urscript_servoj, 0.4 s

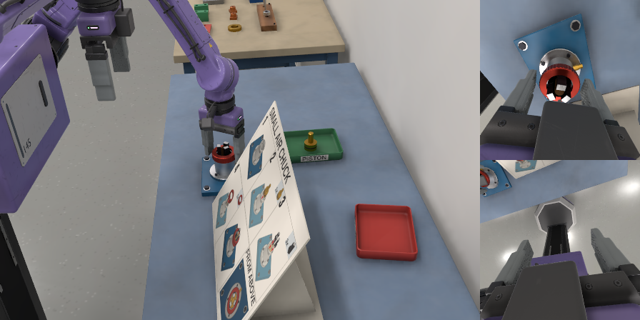R joints 153 37 72 107 101 122 -156, 343 -107 422, 0 0 -100, 0 -100 0, 94. L joints 140 5 13 108 -11 -40 102, 479 185 74, 0 0 -100, 92 -40 0, 72. Torso joints 775. Base. Camera 627 -940 835, -8 82 -57, 100 6 -5
servoj([2.6680, 0.6442, 1.2589, 1.8622, 1.7564, 2.1314, -2.7292]) # right
rq_move(0) # right
servoj([2.4355, 0.0801, 0.2241, 1.8819, -0.1880, -0.7052, 1.7729]) # left
rq_move(60) # left
set_torso([0.775])
set_base([0.000, 0.000, 0.0000])

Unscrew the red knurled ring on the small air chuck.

servoj([2.6673, 0.6422, 1.2592, 1.8610, 1.7567, 2.1311, -2.7286]) # right
servoj([2.3823, 0.2601, 0.3453, 1.8822, -0.4915, -0.8017, 1.2090]) # left
set_base([0.000, 0.000, 0.0003])
